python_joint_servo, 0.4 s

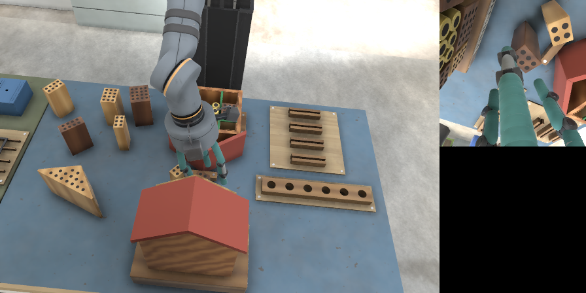R joints 13 -13 74 40 -5 72 -6, 748 27 942, 8 23 -97, -35 -90 -24, 65. Torso joints 874. Base. Camera 1177 45 1666, -58 0 -81, -8 100 6
arm.servo_j([0.234, -0.224, 1.298, 0.705, -0.085, 1.265, -0.112])
arm.gripper.move(0.065)
torso.move(0.874)
base.move(0.000, 0.000, 0.000)

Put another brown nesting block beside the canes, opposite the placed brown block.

arm.servo_j([0.256, -0.251, 1.285, 0.757, -0.061, 1.201, -0.092])
